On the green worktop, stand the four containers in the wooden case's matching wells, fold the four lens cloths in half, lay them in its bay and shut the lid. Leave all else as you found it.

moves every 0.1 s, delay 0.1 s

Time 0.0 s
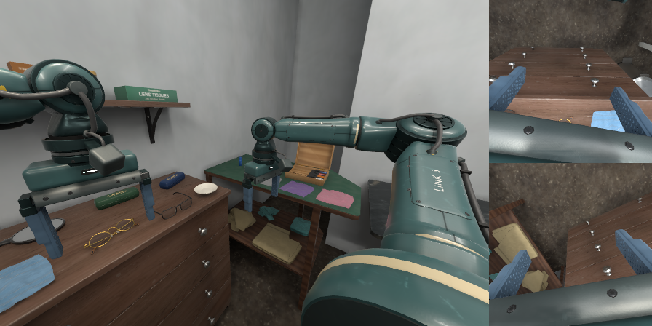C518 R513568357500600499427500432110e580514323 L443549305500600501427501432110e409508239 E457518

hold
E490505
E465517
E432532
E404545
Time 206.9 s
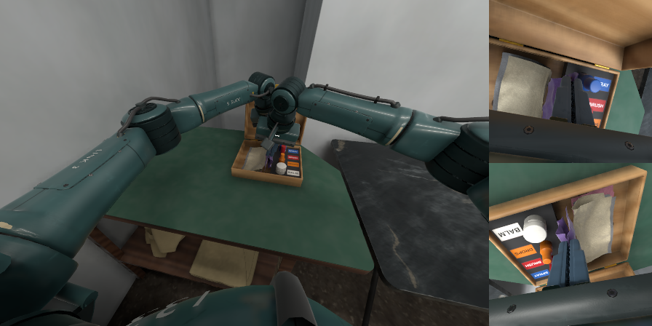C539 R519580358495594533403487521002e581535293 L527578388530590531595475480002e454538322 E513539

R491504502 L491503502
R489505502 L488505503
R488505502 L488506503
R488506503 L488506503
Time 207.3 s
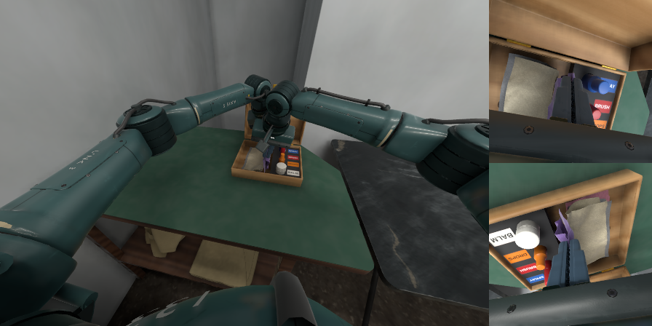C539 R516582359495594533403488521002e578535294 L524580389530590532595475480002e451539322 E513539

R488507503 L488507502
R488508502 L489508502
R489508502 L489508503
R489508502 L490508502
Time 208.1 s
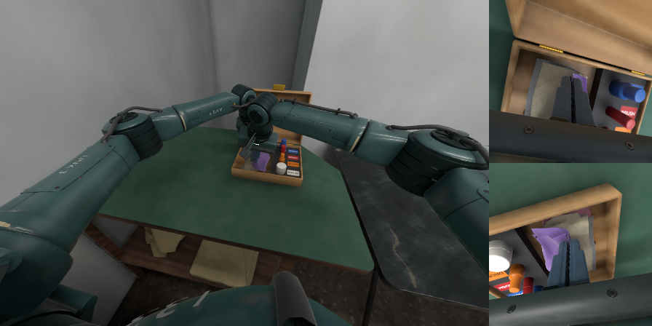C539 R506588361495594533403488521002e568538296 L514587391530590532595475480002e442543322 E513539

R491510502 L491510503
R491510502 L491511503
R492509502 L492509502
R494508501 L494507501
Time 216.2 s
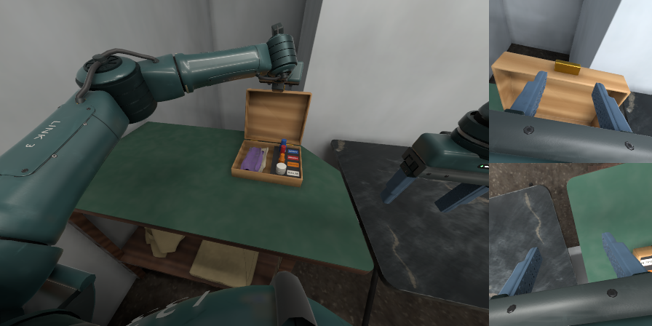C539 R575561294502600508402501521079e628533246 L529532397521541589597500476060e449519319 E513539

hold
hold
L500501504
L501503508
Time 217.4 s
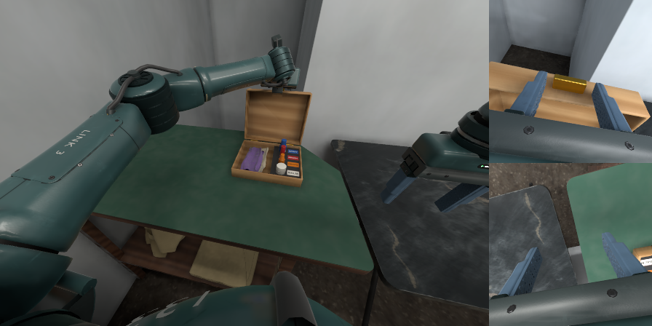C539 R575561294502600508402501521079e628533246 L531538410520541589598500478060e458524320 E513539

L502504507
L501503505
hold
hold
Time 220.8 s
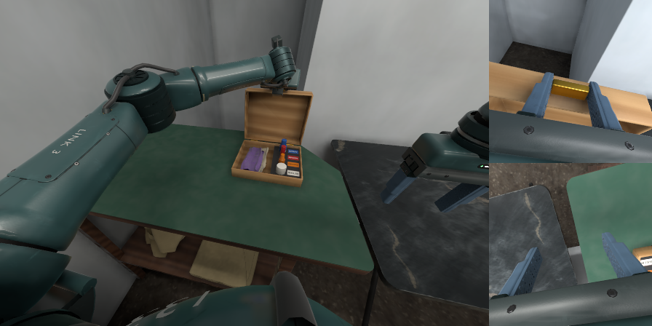C539 R575561294502600508402500521079e628533246 L530538406519543588598500479044e455524320 E513539

L497498478498501501500e487491499
L497499478498500501500
L497500479498500501500
L497500481498500501500
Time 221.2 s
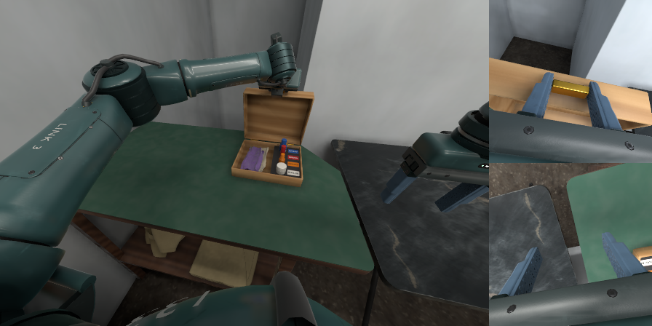C539 R575561294502600508402501521079e628533246 L528537397519545587598500479044e449520320 E513539

L498500486498500501500
L499500489
hold
hold
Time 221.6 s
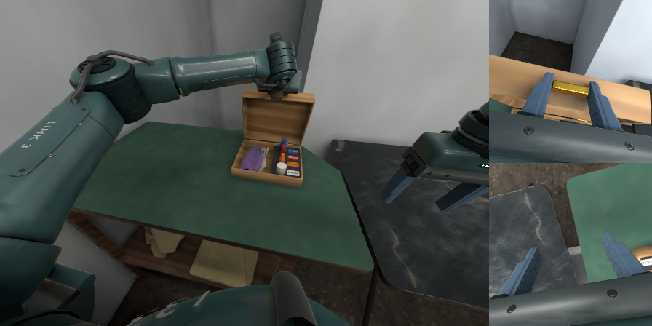C539 R575561294502600508402500521079e628533246 L527538391519548586598500479044e446519319 E513539

hold
L499500493
L498501487499501501500
L497503483498501501500
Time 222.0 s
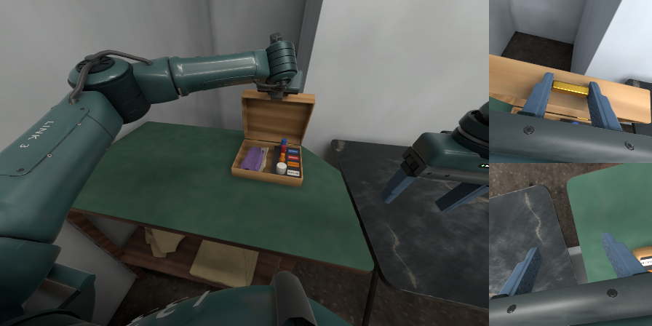C539 R575561294502600508402501521079e628533246 L527538390519548586598500479044e445519319 E513539

L496504480498500501500
L496506477498500501500
L495508476497500501500
L495509475497500501500
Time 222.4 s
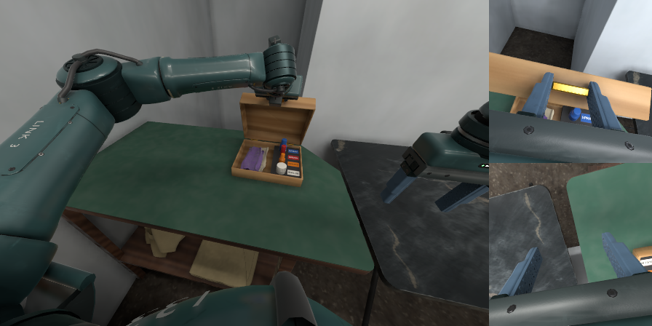C539 R575561294502600508402501521079e628533246 L525540381519550584598500478044e441519319 E513539

L496511475497500501500e494498499
L496512476497500501500e494498499
L496513477e493499499
L496514478497500500500e495502500
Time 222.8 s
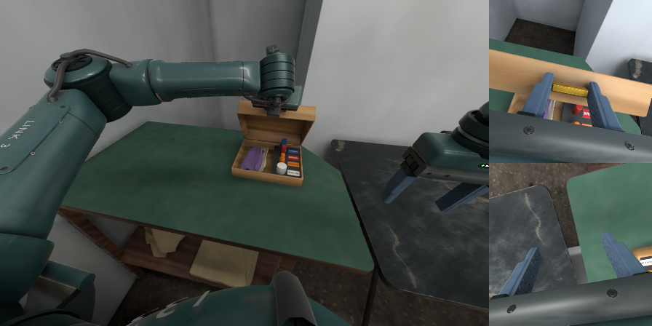C539 R575561294502600508402500521079e628533246 L523545371518554582598500478044e438519319 E513539

L496515478497500501500
L497516479497500501500
L497518480497501501500
L497519481497501501500
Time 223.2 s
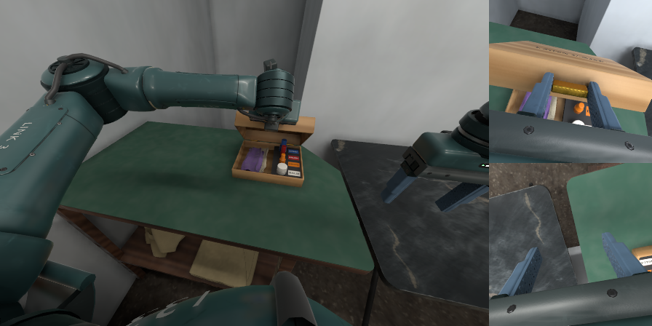C539 R575561294502600508402500521079e628533246 L521551363517557581598500479044e436520319 E513539

L497520482497501500500
L497521483497501500500
L497521485497501500500
L497521486
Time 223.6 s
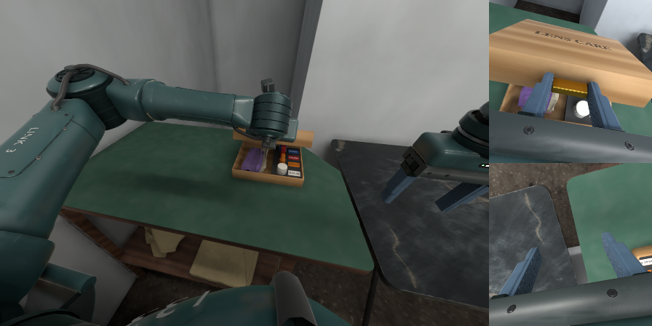C539 R575561294502600508402500521079e628533246 L519560355517560578598501478044e435523320 E513539

L497522487498500500500
L498521488497500501500e502505501
L498520490497501501500
L499517492
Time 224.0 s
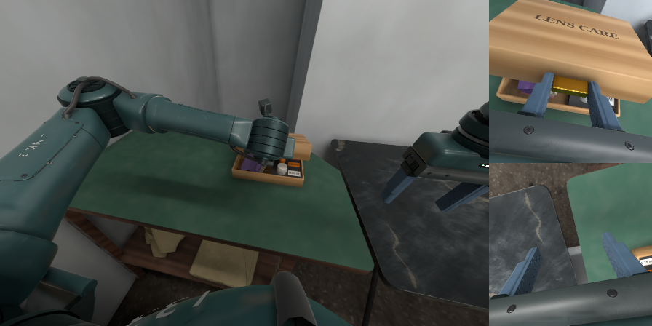C539 R575561294502600508402501521079e628533246 L518570350516563576598500479044e435527321 E513539

L499515494498501500500
L499510495
L499506497
L500503498
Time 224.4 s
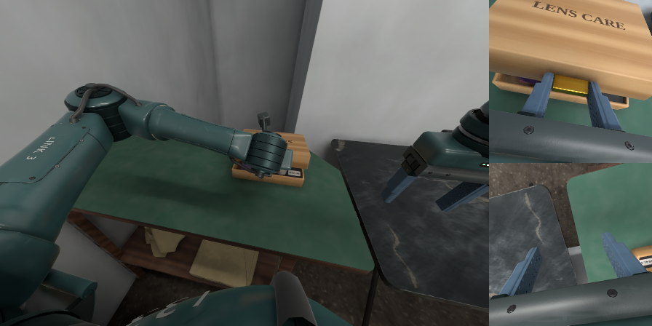C539 R575560294502600508402501521079e628532246 L518576348516565575598500479044e436530321 E513539

L500501499
hold
hold
L500501499
L500503499499501500500
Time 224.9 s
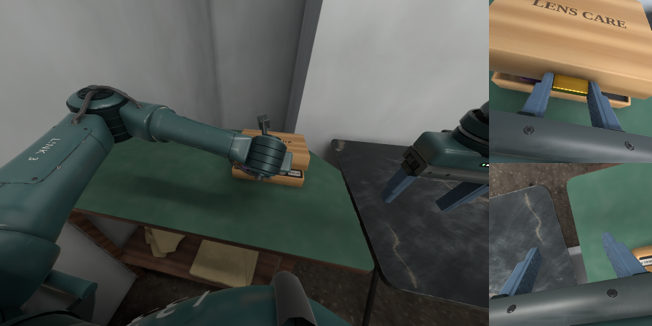C539 R575560294502600508402501521079e628533246 L518577347516565575598500479044e436530321 E513539

L500505498
L499505498499501501500
L499505498
L500504498
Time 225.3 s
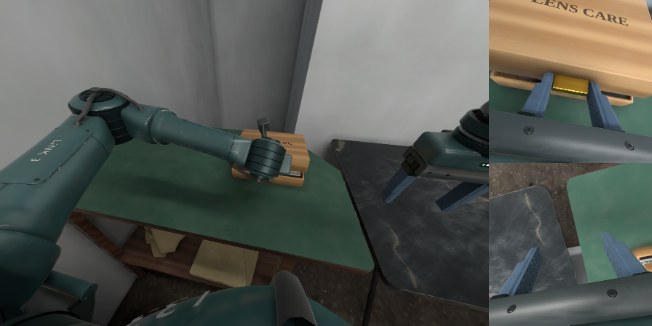C539 R575561294502600508402500521079e628532246 L517579347516566574598500478044e436531321 E513539

L500504498499500500500
L500505498
L500505498
L500505499
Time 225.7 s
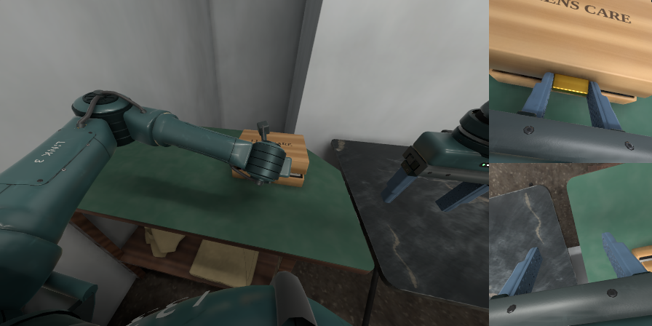C539 R575561294502600508402501521079e628533246 L517581346516566573598500479044e436532322 E513539

L500505499499501500500
L500505499
L500504499
L500504499
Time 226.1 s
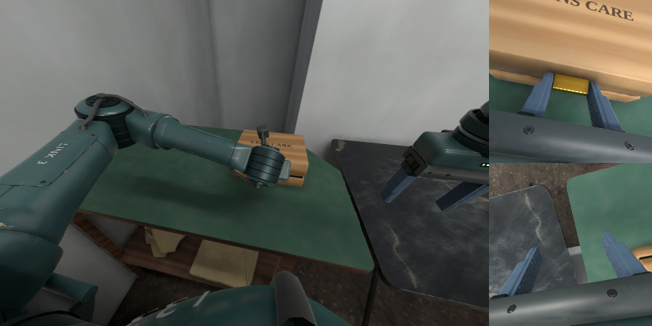C539 R575560294502600508402501521079e628533246 L517584346516567573598500479044e436534322 E513539

L500505499
L500505499
L500505499
L500505499499501500500
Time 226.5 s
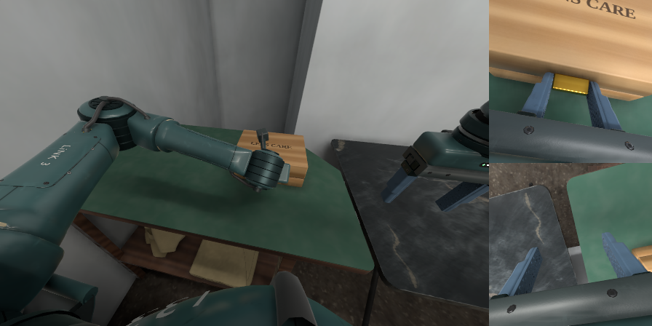C539 R575560294502600508402500521079e628533246 L517586346516567573598500479044e436535322 E513539

L500505499
L500507498
L500507498
L500506499
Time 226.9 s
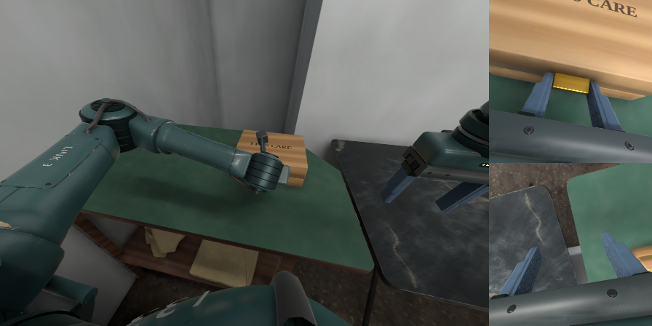C539 R575561294502600508402501521079e628533246 L517587346516567573598500479044e436536322 E513539

hold
hold
L500500500500500500500
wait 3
L500500500500500500510
L500501500
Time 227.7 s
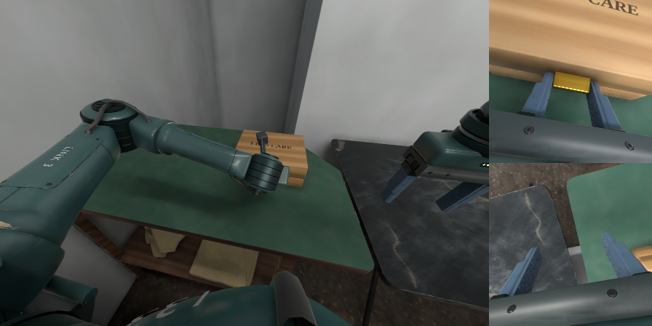C539 R575560294502600508402501521079e628533246 L517587346516567573598500479044e436536322 E513539

L500503499499501501500
hold
L500501500500501500508
L500500500500500500500
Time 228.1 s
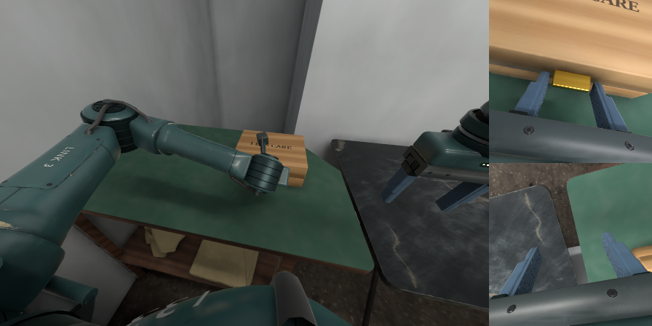C539 R575560294502600508402500521079e628533246 L517588345516567572598500478054e436536322 E513539

hold
hold
L498494495500500500503
L495487489500500500509
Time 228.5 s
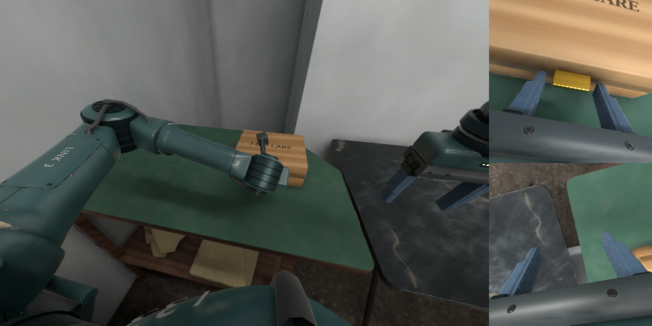C539 R575560294502600508402500521079e628533246 L517588345516567572598500478062e436536322 E513539

L489480482499500500500
L483477480497499500506
L474479482494499501500
L467482487491500502507
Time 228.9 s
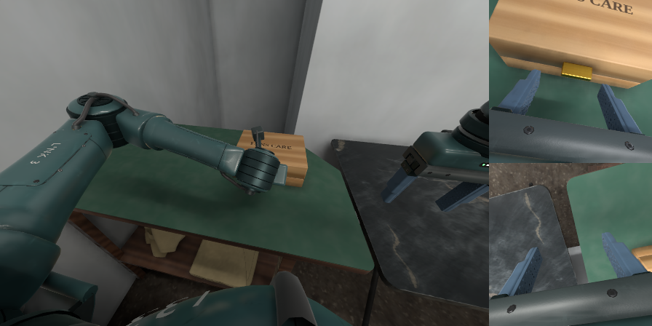C539 R575560294502600508402500521079e628533246 L513581338516569571598500478077e433533321 E513539

L461486490489500502500e457489487
L459487492488500503506e456489483
L457487493487500503500
L457488493487500503507
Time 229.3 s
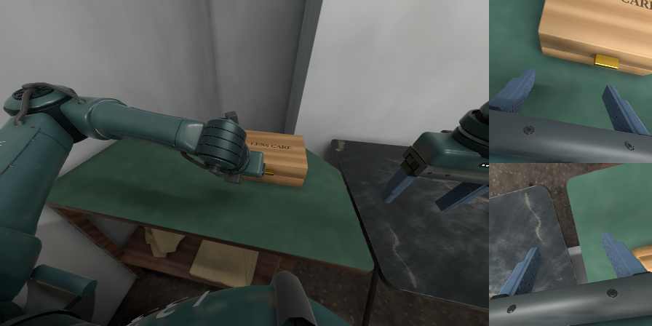C539 R575561294502600508402500521079e628533246 L497574334514579560598499478090e415528316 E513539

L457488492487499503500
L457487492487499504507
L457487493488500504500
L458487493488500503504
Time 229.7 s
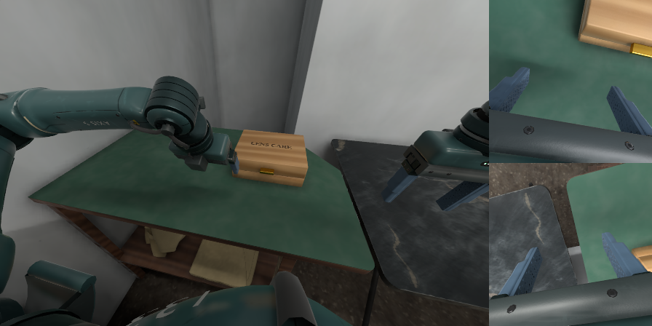C539 R575560294502600508402500521079e628532246 L478568330510590543598499479105e398527306 E513539

L463489494489500502500
L470491495491500502500
L480494496494500502500
L487496498496499502500
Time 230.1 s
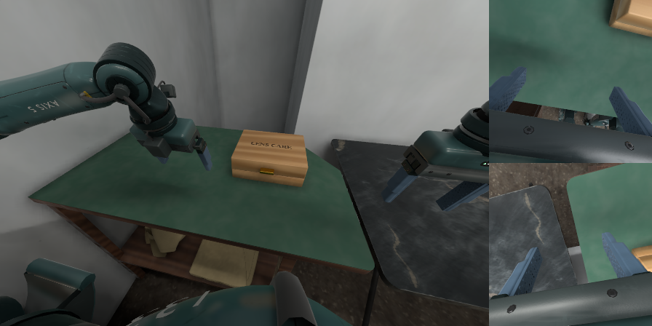C539 R575560294502600508402500521079e628532246 L462563327508596529598499478109e387529296 E513539

L494498499
L498499500
L500500500
Le499497499
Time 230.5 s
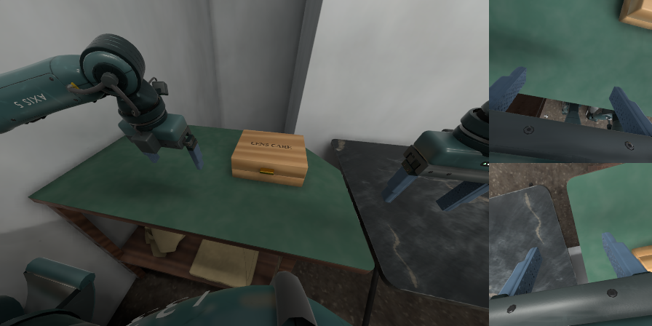C539 R575560294502600508402500521079e628532246 L459562327506597525598500479109e385529294 E513539

hold
hold
hold
hold
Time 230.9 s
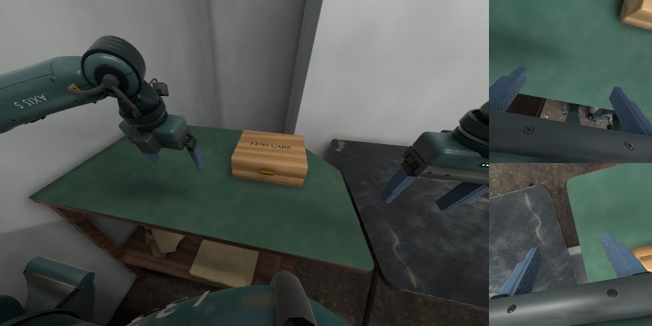C539 R575561294502600508402501521079e628533246 L459562327506597525598500479109e385528294 E513539

hold
hold
hold
hold
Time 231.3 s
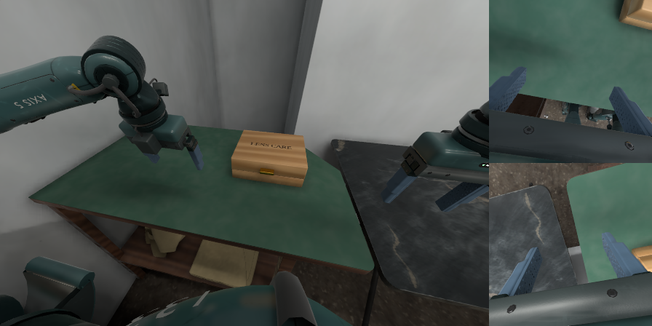C539 R575561294502600508402501521079e628533246 L459562327506597525598500479109e385528294 E513539

hold
hold
hold
hold
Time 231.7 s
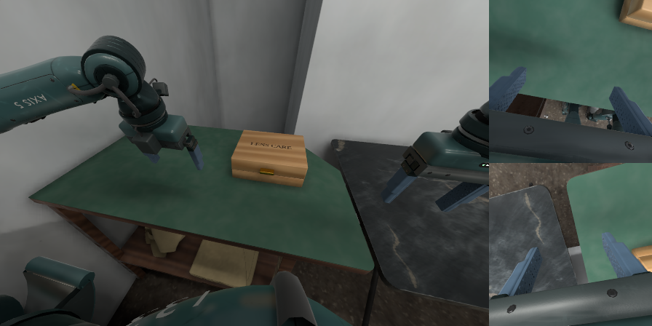C539 R575561294502600508402501521079e628533246 L459562327506597525598500479109e385528294 E513539

done
